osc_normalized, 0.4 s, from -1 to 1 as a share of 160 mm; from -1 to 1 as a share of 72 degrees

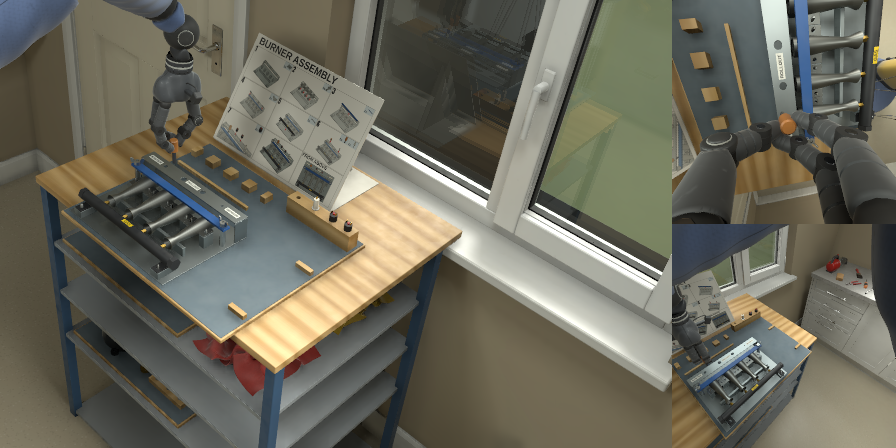R 553 -792 1053, -9 6 -99, -52 85 10, 0, tips 0 -13 174, 15 18 178, -15 -5 171. Base. Camera -1074 -880 2131, 77 -15 -62, -10 -99 12

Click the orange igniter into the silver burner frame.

[0.035, 0.102, -0.028, 0.003, 0.004, -0.008, 1.00, 0.000, 0.000, 0.000, 0.000, 0.000, 0.000, 0.000, 0.000, 0.000, 0.000, 0.000, 0.000]
